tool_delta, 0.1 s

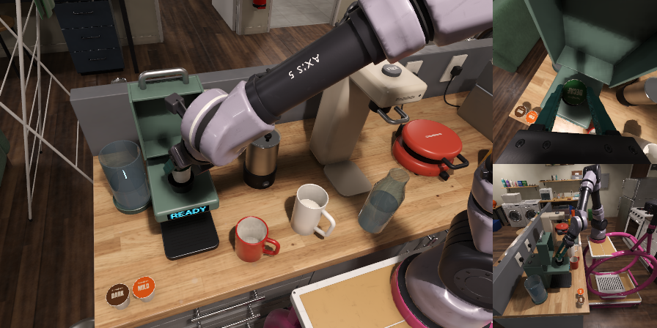R -111 480 456, -37 80 47, 79 0 62, 45. Camera 1661, 4 72 69, 100 -5 0

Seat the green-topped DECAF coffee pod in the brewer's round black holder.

R492499515500500500497
